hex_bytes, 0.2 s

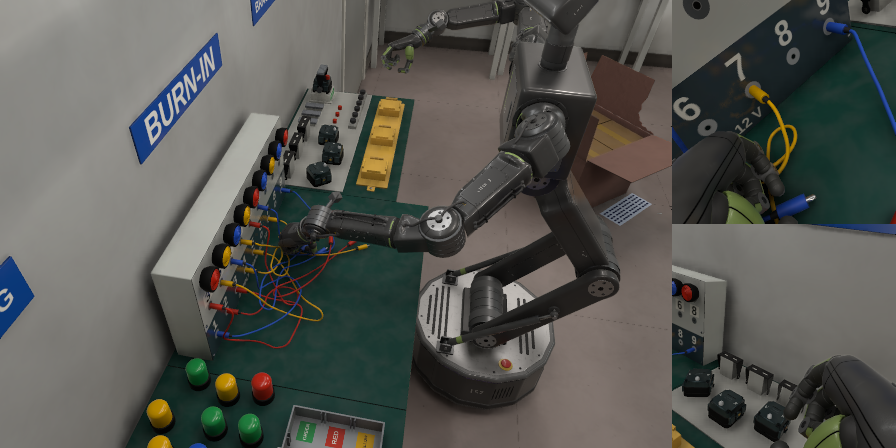R 195 793 1623, -24 82 -51, -95 -31 -4, 10, tips 18 29 106, 18 65 108, 7 43 74, -10 41 66, -21 39 59. L -86 1025 1026, 15 97 16, 86 -5 -51, 9, tips 18 -30 106, 18 -64 108, 6 -44 74, -10 -40 67, -21 -39 60. Base. Camera 1030, 0 67 74, 100 -1 0

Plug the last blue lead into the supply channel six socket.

800800800800800800E598008008008008008008008008008008008008008008007FA806849800800800E77800800800800800800800800800800800800800800800800800800
